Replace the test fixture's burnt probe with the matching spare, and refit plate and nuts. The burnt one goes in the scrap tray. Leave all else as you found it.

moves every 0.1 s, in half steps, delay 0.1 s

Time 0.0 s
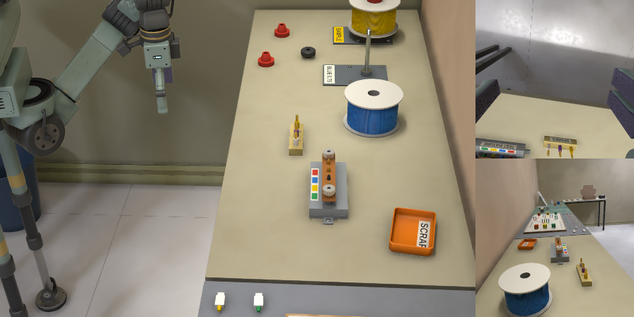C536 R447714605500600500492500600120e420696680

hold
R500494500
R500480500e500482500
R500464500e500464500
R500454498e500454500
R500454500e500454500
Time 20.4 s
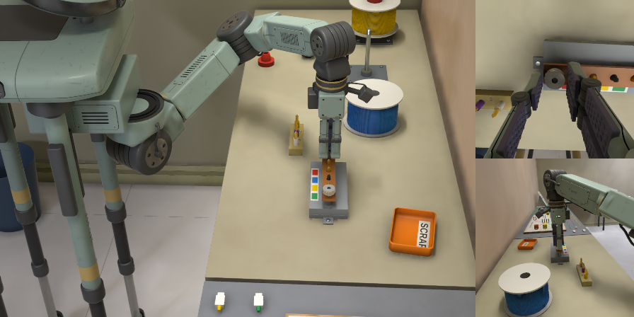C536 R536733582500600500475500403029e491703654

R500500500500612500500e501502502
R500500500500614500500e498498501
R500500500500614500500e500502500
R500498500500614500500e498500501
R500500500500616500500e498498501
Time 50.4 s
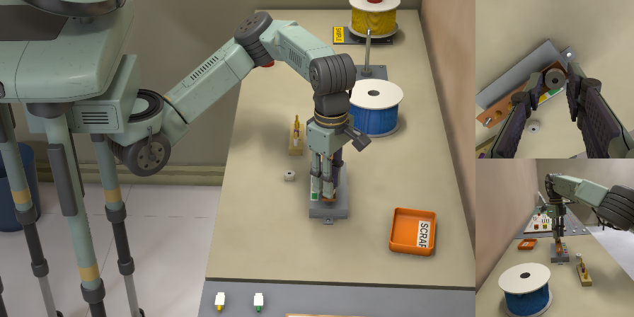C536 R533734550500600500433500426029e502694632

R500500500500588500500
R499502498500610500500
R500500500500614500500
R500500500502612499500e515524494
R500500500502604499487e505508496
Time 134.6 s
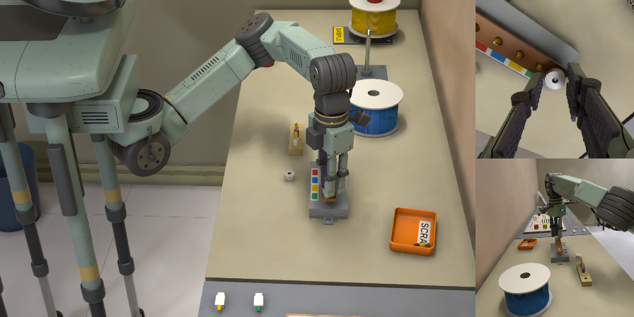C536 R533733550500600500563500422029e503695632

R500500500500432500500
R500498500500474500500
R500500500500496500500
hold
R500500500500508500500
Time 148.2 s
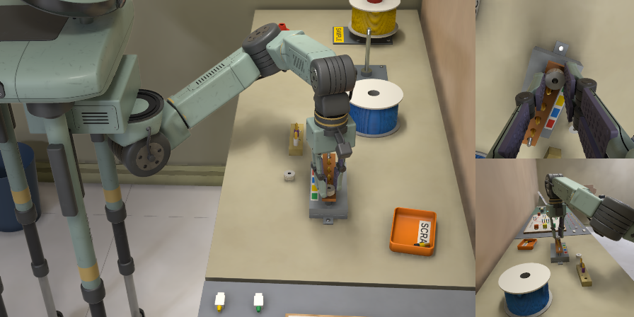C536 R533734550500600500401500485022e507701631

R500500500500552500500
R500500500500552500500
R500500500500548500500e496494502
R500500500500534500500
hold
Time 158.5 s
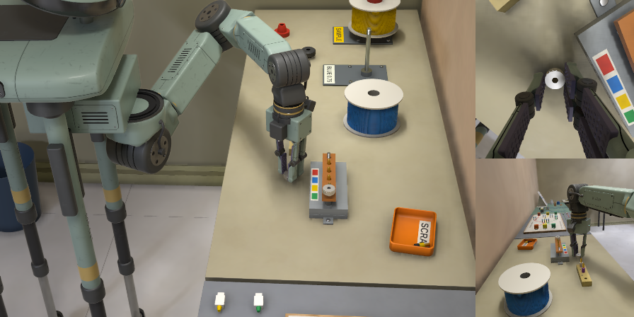C536 R515746580500600500578500437022e478699662

R500500500500500500490
hold
hold
hold
hold
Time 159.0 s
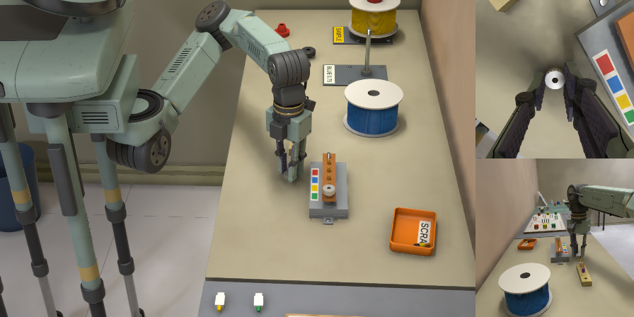C536 R515746580500600500578500437022e478699662

hold
hold
R500502500
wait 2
R500486500500496500500
R500468500500490500500
R500446500500480500500e496480491
R503434501500470500500e508490488
R513432501500466500500e508484484
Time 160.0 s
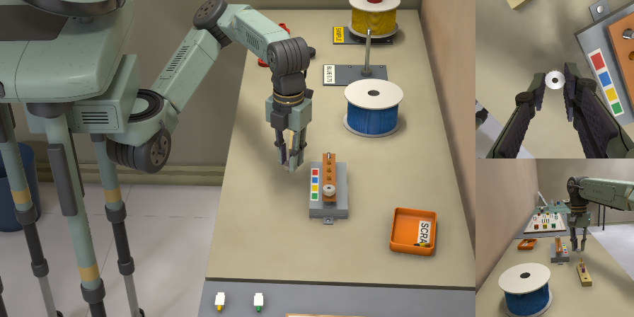C536 R515736580500600500586500449022e478696660

R529436503501466502500
R552458505501466502500
R570482506502466499500
R571498505501466497500e528500478
R562500505501466497500e536518483
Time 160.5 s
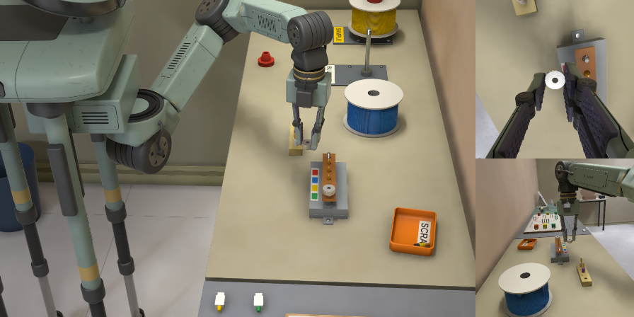C536 R529727582499600500598501478022e481690654

R546506502499466498500e525512487
R533508502499466498500e509498490
R518510501499466498500
R507514501500468500500
R503510501500480500500
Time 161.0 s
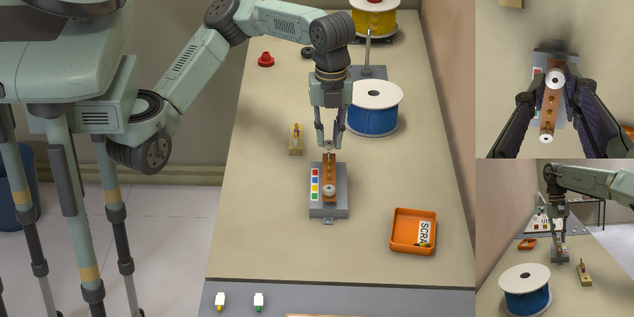C536 R536729582500600500600500509022e484691652

hold
hold
hold
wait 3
R497504499500484500500
R497506499500470500500
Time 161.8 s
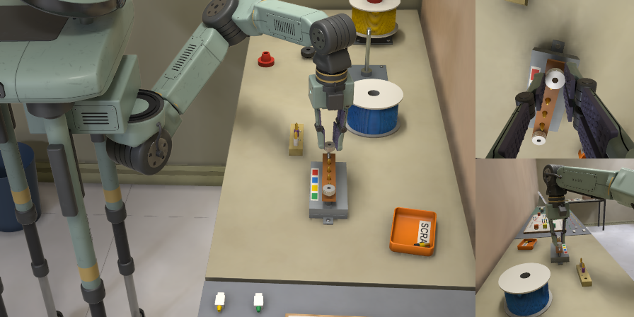C536 R536730582500600500599500516022e483690652

R498506501500470500500
R500506500500478500500
R500508500500488500500
R500508500
R500506500
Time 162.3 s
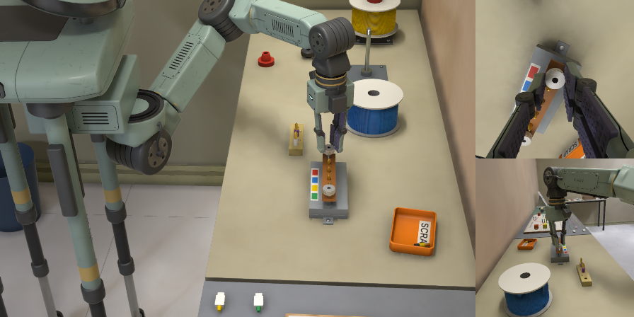C536 R536732582500600500595500532022e482688652

R500506500
hold
hold
hold
R500502500
R500504500500508500500
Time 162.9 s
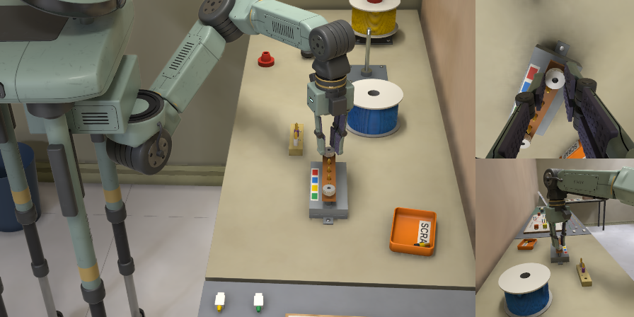C536 R536733582500600500595500532022e482688652

R501504502500546500500
R501504502500586500500e530546509
R501504502500608500500
R500504500500614500500
R500504500500612500500
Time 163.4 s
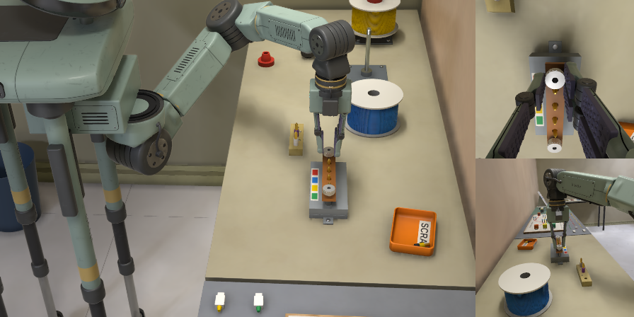C536 R536733582500600500596500471022e488698654

R503504501500614500500e524536501
R503504501500616500500e515524500
R502504499500612500500e502502499
R502504499500612500500e500502500
R502504499500612500500e500502500
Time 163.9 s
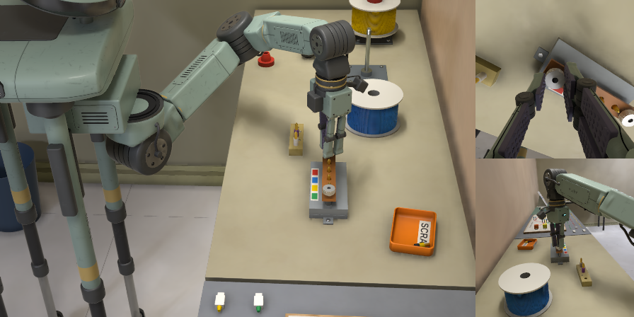C536 R536733582500600500525500403022e491702654

R502504499500614500500e500500500
R500504500500616500500e503504501
R500504500500616500500e498498501
R500504500500614500500e504508500
R500504500500612500500e503506501
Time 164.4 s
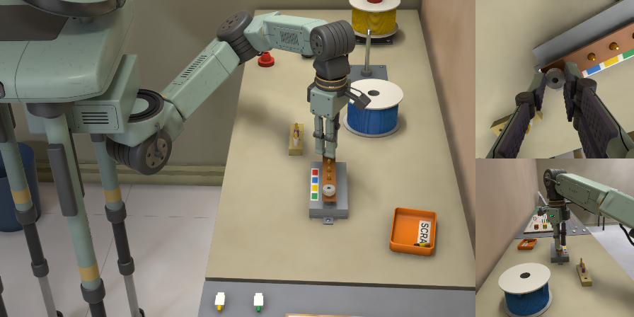C536 R537733582500600500430500429022e491703654

R500504500500616500500e503506501
R500504500500616500500e500500500
R500504500500614500500e498498501
R500504500500614500500e502504499
R500504500500614500500e498500501
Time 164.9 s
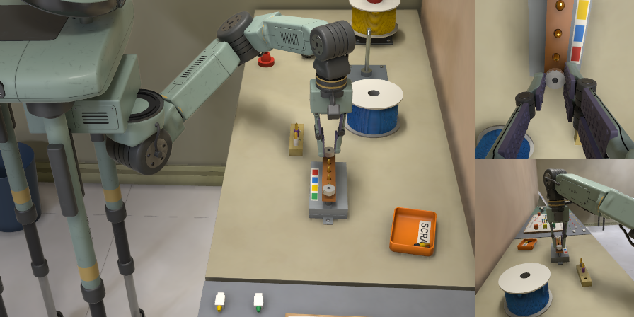C536 R537733582500600500403500524022e491703654

R500502500500612500500e500500500
R500502500500612500500e500500500
R500502500500614500500e498498501
R500502500500614500500e503504501
R500502500500614500500e498498501
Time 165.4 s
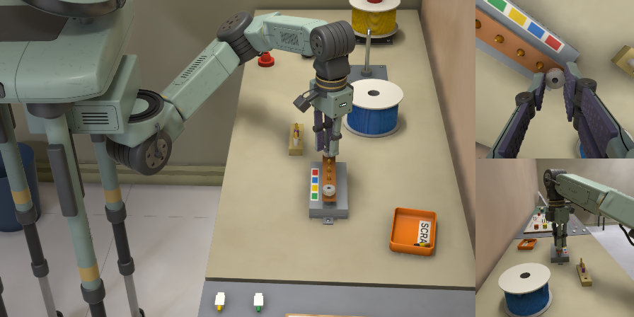C536 R537733582500600500470500595022e491703654

R500502500500612500500e504508500
R501502502500610500500e502504499
R501502502500604500510e504508500
R501502502500566500507
hold
